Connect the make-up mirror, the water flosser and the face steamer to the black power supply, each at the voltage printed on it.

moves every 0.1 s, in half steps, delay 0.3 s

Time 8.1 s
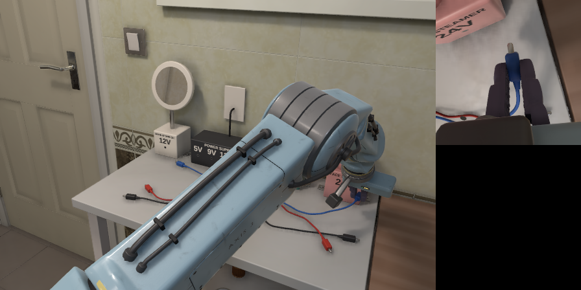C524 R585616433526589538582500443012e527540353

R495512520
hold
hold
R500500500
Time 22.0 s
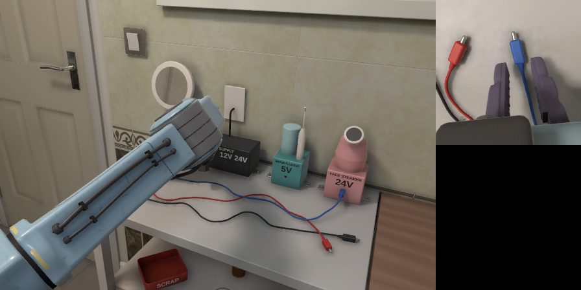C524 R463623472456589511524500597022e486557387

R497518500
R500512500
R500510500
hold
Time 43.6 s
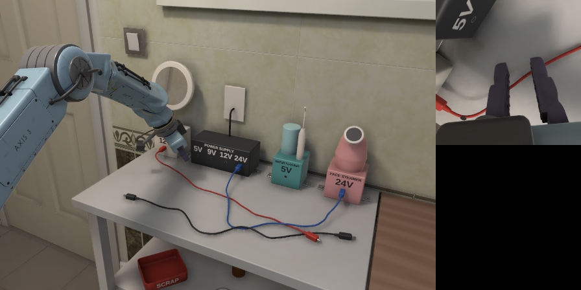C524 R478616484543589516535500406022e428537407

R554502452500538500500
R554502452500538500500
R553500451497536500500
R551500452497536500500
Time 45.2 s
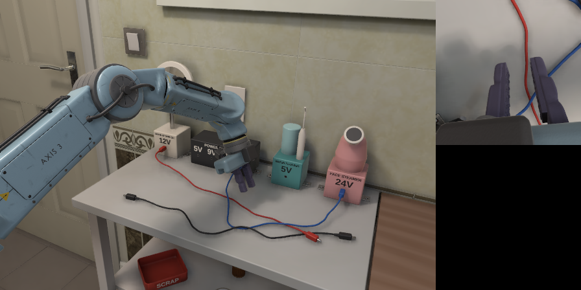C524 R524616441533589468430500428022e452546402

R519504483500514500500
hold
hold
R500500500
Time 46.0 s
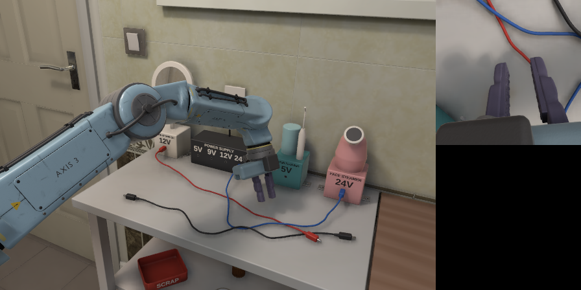C524 R534617431524589461414500448022e461553399

B501458500
B500462500
B500475500
hold
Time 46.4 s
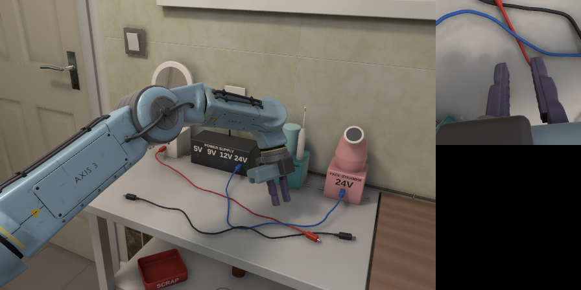C524 R542617427524589461414501448022e469553395

hold
hold
hold
hold
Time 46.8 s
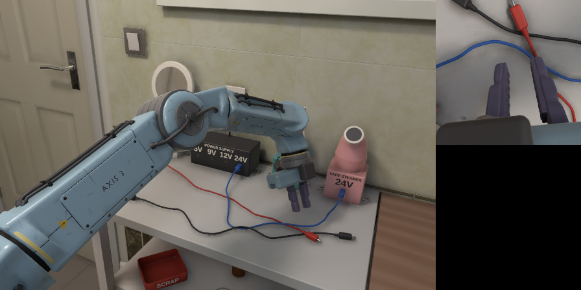C524 R553617422524589461414500448022e480553390

hold
R516510471500486500500
R530520443500470500500
R534524433500466500500
R530530440500468500500
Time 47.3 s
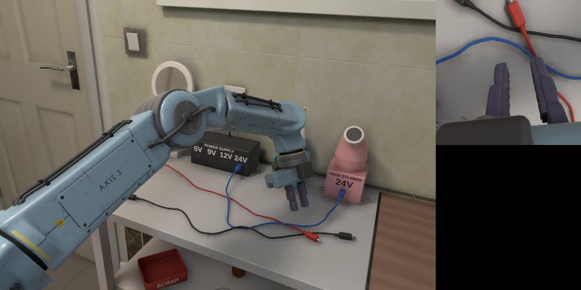C524 R552617422524589461414500448022e479553390

R519534463500480500500
R505532489
R499526501
R497516503
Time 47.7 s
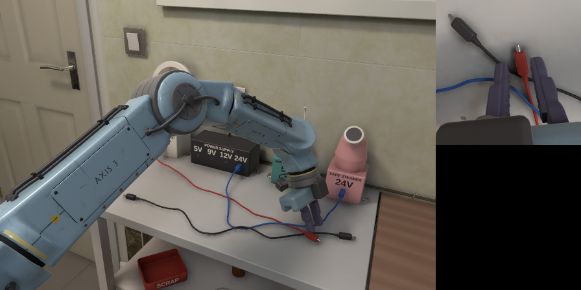C524 R558623409532589468429500430022e480543385

R492508506
R489502512
R489502512
R493504507
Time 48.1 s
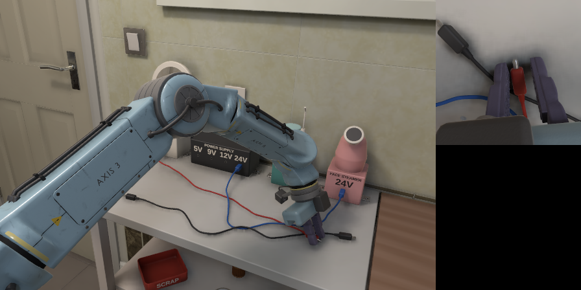C524 R559628408533589469431500428022e481545386

hold
hold
R496504504501500501478
hold
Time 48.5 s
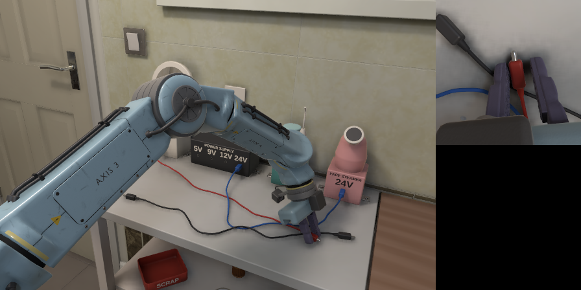C524 R557629410533589468431500428022e479545387

hold
R497504503500500500500
hold
hold
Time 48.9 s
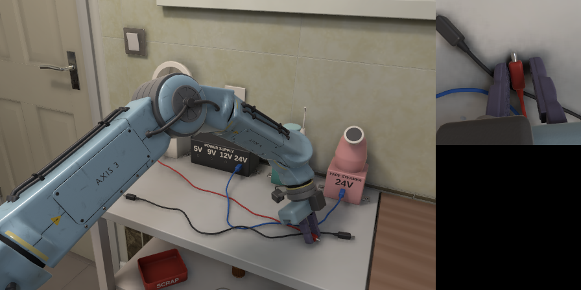C524 R557629410533589469431500428018e479545387

hold
hold
R500492503500494500500
R497476506500486500500
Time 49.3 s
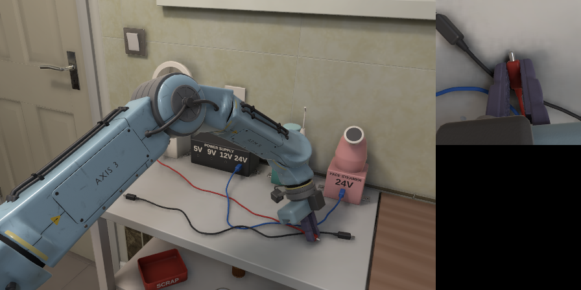C524 R557629410533589468431500428012e479545387

R488460516500476500500
R479452527500468500500
R472454537500464500500
R467460543500462500500
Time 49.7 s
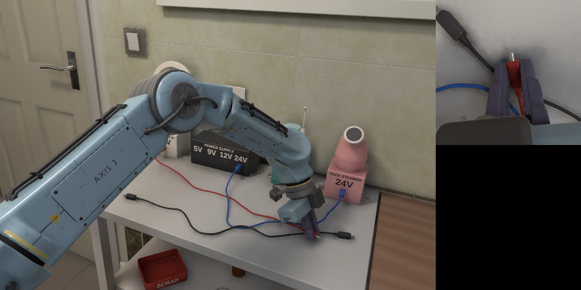C524 R556627410535589470435500424012e478542386

R463472547500462500500
R463482547500464500500
R464492549500464500500
R463496550500464500500
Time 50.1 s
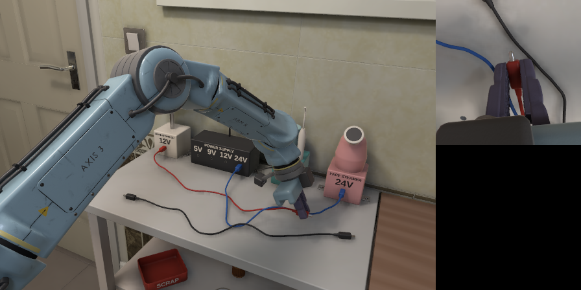C524 R551617418541589480457500410012e472533384

R461498549500464500500
R461500549501464501500
R463500550501464501500
R463502550500464500500
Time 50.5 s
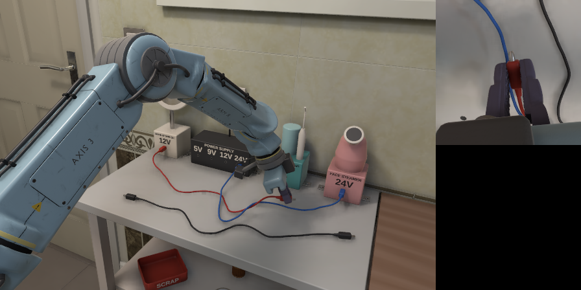C524 R544615427545589491480500402012e467529384

R460502550501464499500
R460502550501464499500
R463500547500464500500
R463500547500464500500
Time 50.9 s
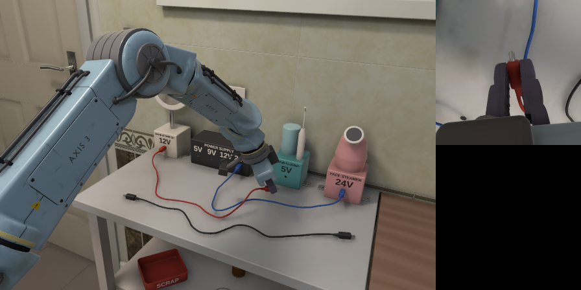C524 R534615440545589505511500401012e465527384

R463502547500464500500
R463502547501464501500
R463502547501464501500
R464502546500464500500
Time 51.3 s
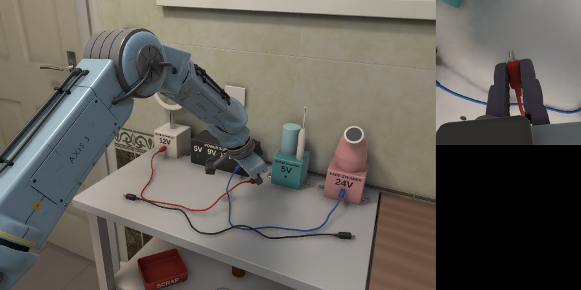C524 R527615449543589516535500406012e464527385

R465502544500462500500e520512497
R468502542500464500500e524512495
R472500537501470499500
R475502532503476500500
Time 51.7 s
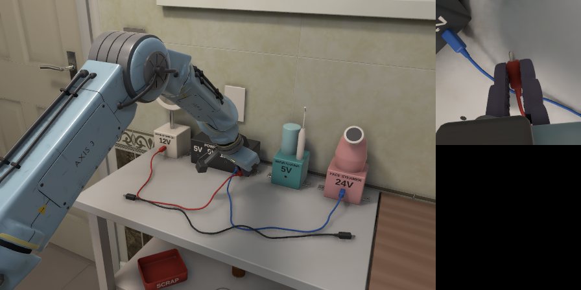C524 R518615461536589528562500422012e466528385

R485502519501486501500
hold
hold
hold
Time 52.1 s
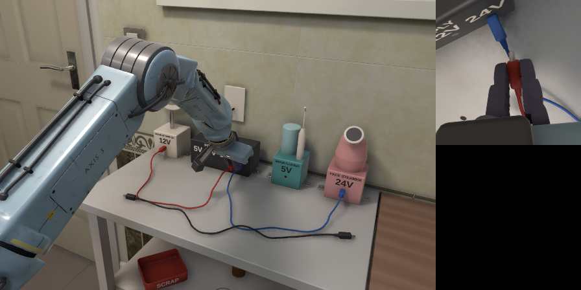C524 R511616470528589536579500438012e470531385

hold
hold
hold
R499500501
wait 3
R486506517499490499500
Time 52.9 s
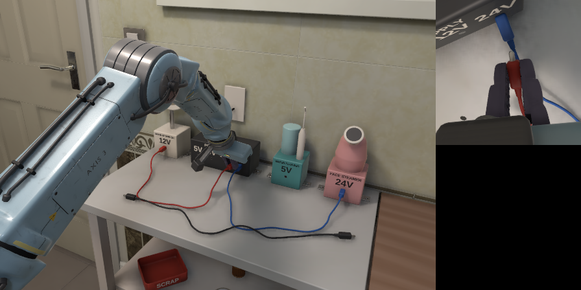C524 R511616470527589537580500440012e470532385

R474514536499480499500
R470524546500476500500
R473526543501478501500
R484520534501486501500
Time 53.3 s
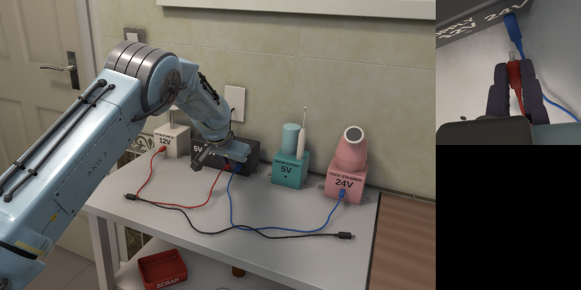C524 R508617473526589538583500444012e470533385

R493512521
R499506510
hold
hold
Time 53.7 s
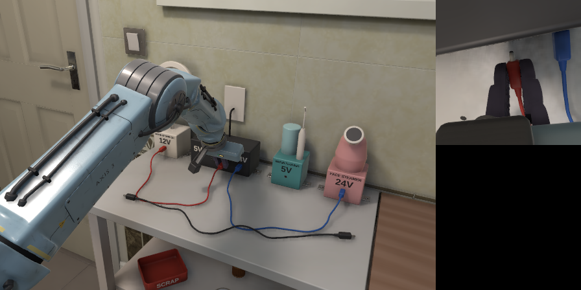C524 R504621481520589541590500456012e472541390

hold
R501498501
R503498506
R506500508
R504500510
R504500510
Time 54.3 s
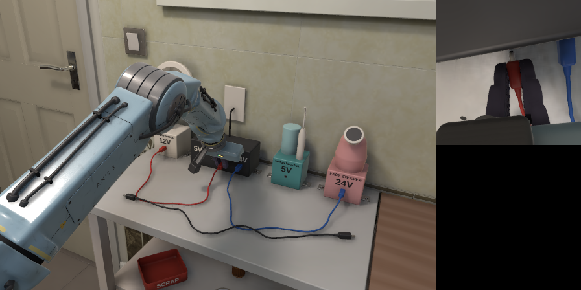C524 R504622482520589541590500456012e472542390

R504500510501500499500
R506500511
R507498515
R510498518504500499500
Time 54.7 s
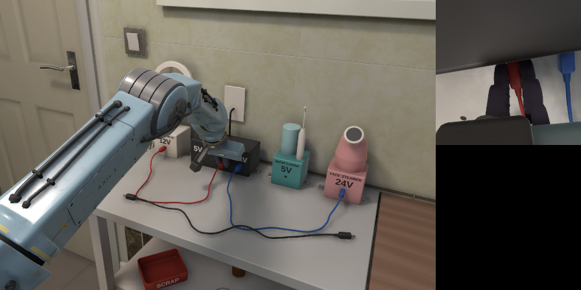C524 R505622484520589541589500455012e472545391

R510498521506500497500
R512498522
R512498522507498496500
R512498522
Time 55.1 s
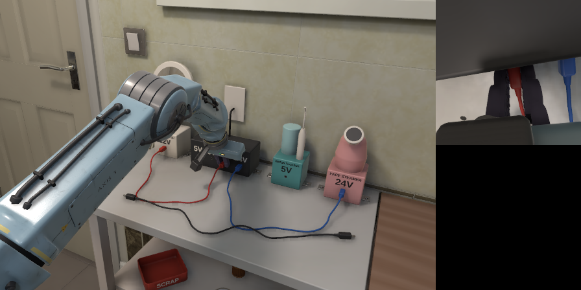C524 R505622484520590540589500455012e472546392

R512498522
hold
hold
hold
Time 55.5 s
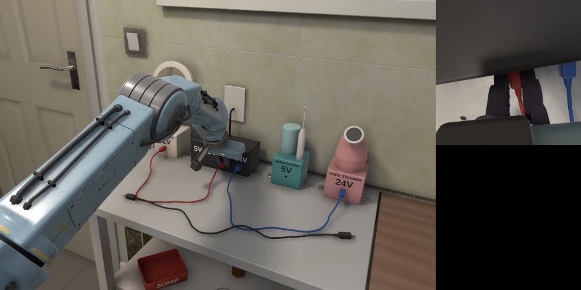C524 R505622485520589540589500454012e472547393

R503498508503498497500
R500498500501498499500
R499498496
hold
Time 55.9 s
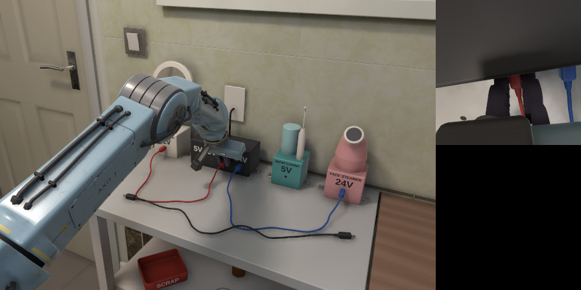C524 R505622486520589540589500454012e472547393

hold
R500498500500500500500
hold
hold
hold
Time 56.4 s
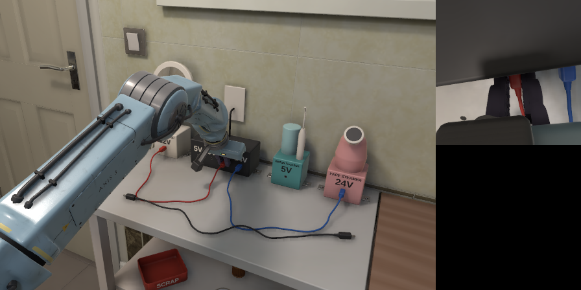C524 R505622485521589541589500455012e472546392

R500500500
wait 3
R500500500500500500510
R499498499
hold
R499498499
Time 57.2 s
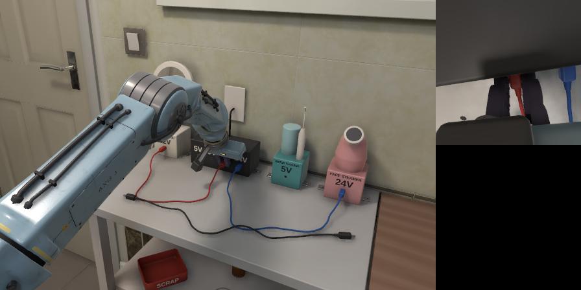C524 R505622485521589541589500455012e472546392

hold
hold
hold
R493486493500508500500
R491472483500516500500
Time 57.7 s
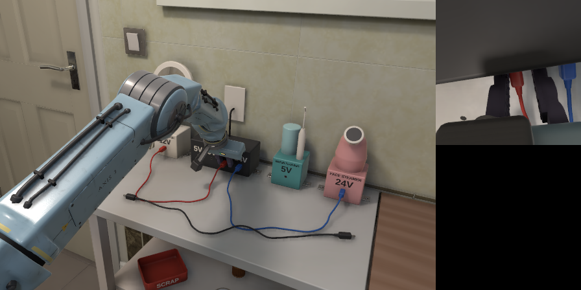C524 R505622485521589541589500455022e472546392

R508472469500526500500
R534486453499534501500
R551492441497538500500
R558496434499538499500
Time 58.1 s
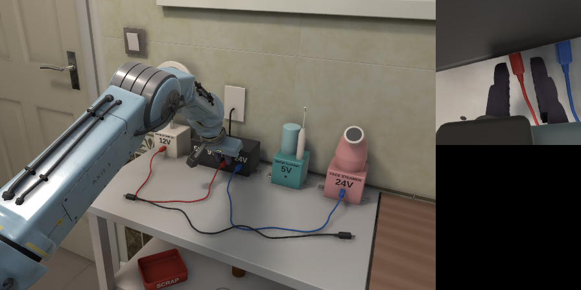C524 R504618483524589540585500448022e469542391

R562498430500538500500
R567498428500538500500
R569500425499538501500
R569502428499538501500
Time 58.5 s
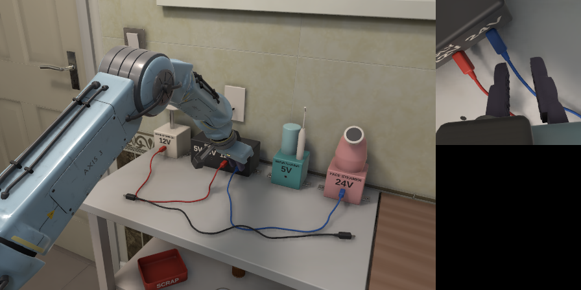C524 R515616469534589531567500426022e467535388

R572502425500538500500
R571502424499538499500
R571500424499538499500
R569500425500538500500
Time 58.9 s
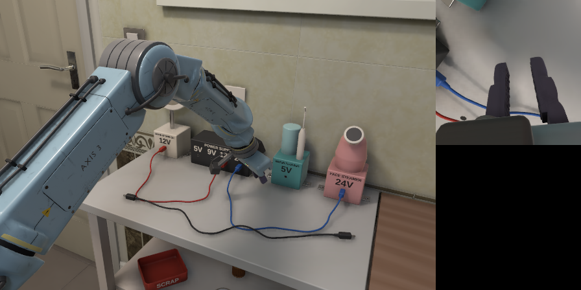C524 R531616453541589520543500410022e469531385

R571502427500538500500
R569502428499538501500e534512485
R565502429499538501500
R562500432500536500500
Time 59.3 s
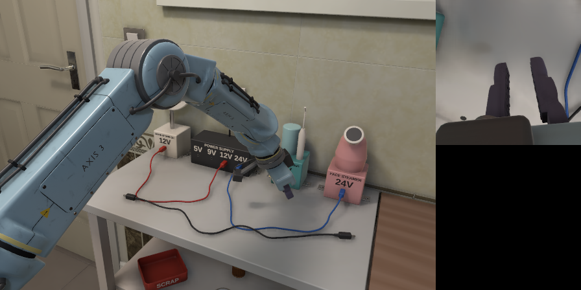C524 R546616436545589507515500401022e473530382

R555502442500532500500
R547502451500526500500
R528502468500514500500
hold
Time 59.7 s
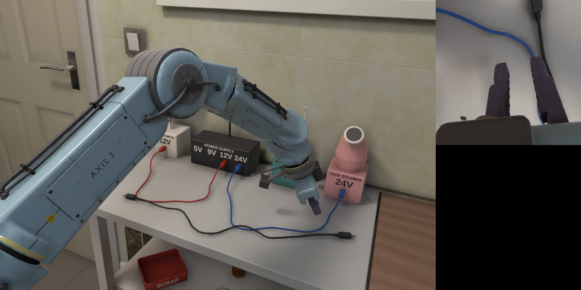C524 R560617421545589494487500401022e480533379

hold
hold
R531524491499484499500
R556546485499472499500
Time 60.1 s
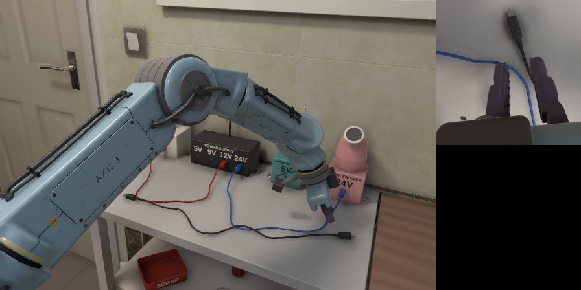C524 R565617415544589490478500403022e483535378

R548550485500478500500
R520534497
R506524500
R503518500
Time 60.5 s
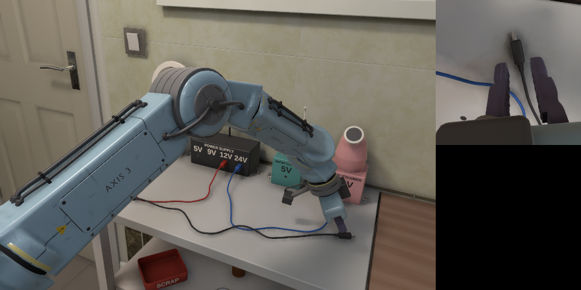C524 R573623413545589495490499401022e489539375

R501512499
R500508500
hold
hold
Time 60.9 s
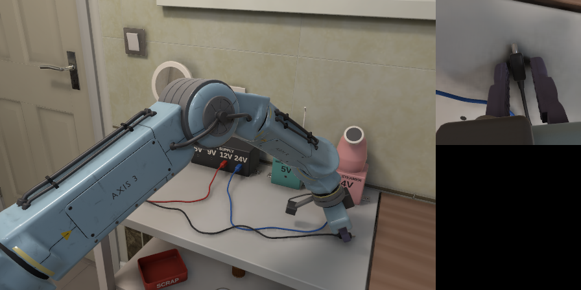C524 R574628413545589496492500400022e492543375

R500502500500500500479
hold
hold
hold
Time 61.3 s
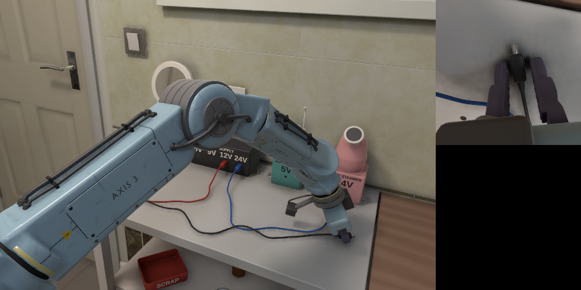C524 R574629413546589496492500400022e492543375

hold
hold
hold
hold
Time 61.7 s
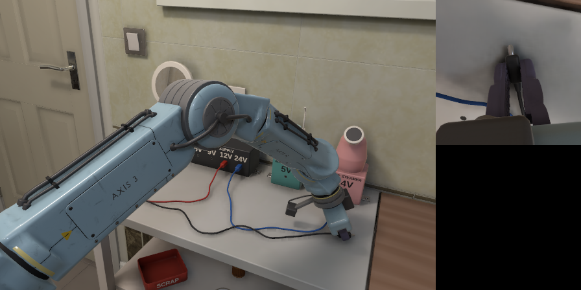C524 R574629413546589496492500400012e492543375

R499488501500494500500
R499474504500484500500
R490460516500474500500
R481454531501466501500
R474454542500464500500
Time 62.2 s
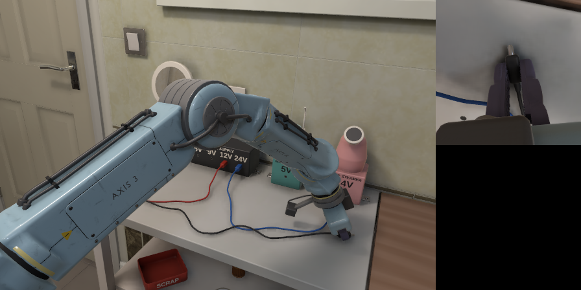C524 R574629413545589496493500400012e492542375

R473460543500464500500
R468474550500462500500
R468486553500464500500
R467494554500464500500
